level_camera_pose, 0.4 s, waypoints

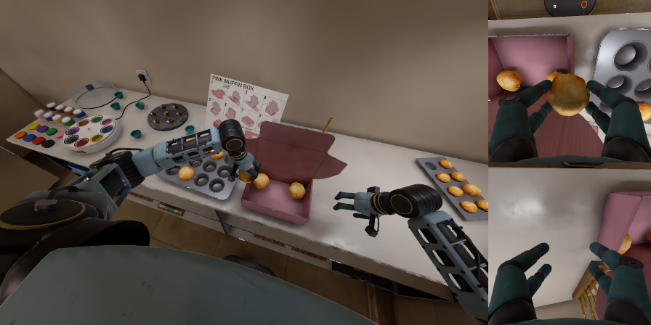R 368 567 203, -8 96 28, -94 -17 30, 58, tips 18 -37 131, 19 37 131, -19 37 131, -19 -37 131. L 5 539 328, 18 98 6, -93 15 33, 48, tips 18 32 131, 19 -32 131, -19 -32 131, -19 32 131. Base. Head 18 55. Camera 692, 0 82 57, 100 0 0
R592642301492596528406483530058t500500500i500500500m500500500r500500500 L501635332518598506407515533048t500500500i500500500m500500500r500500500 B500500500 E500500

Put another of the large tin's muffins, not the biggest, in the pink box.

Ri500499500r500501500 L527635318520598506407517532045t500498500i500502500m500501500r500499500
